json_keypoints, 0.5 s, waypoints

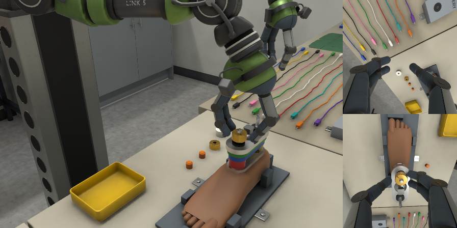R 616 -33 153, -5 -1 -100, -99 -10 5, 34, tips 0 -26 146, 12 25 147, -12 25 146. L 537 272 191, 0 0 -100, 84 -54 0, 40, tips 0 29 145, 12 -28 147, -12 -28 146. Base. Camera 865 -500 464, -60 65 -47, 75 66 -4
{"right": {"points": [622.4, -31.8, 272.7, 642.9, -30.1, 151.5, 589.6, -35.6, 154.3], "thumb": [0.0, -26.2, 145.6], "index": [11.5, 24.7, 146.8], "middle": [-11.5, 24.6, 146.5]}, "left": {"points": [536.3, 272.3, 311.1, 561.9, 255.7, 191.2, 511.2, 288.5, 191.1], "thumb": [0.0, 29.3, 145.4], "index": [11.5, -28.1, 146.7], "middle": [-11.5, -28.3, 146.4]}, "base": [0.0, 0.0, 0.000]}

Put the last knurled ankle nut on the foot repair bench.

{"right": {"points": [623.0, -31.7, 270.3, 639.6, -30.5, 149.2, 592.2, -35.1, 152.0], "thumb": [0.0, -22.2, 145.6], "index": [11.5, 20.1, 146.8], "middle": [-11.5, 21.1, 146.5]}, "left": {"points": [537.6, 272.3, 310.9, 562.3, 255.4, 190.7, 511.1, 288.4, 191.0], "thumb": [0.0, 29.4, 145.3], "index": [11.5, -28.7, 146.0], "middle": [-11.5, -29.0, 146.3]}, "base": [0.0, 0.1, 0.000]}
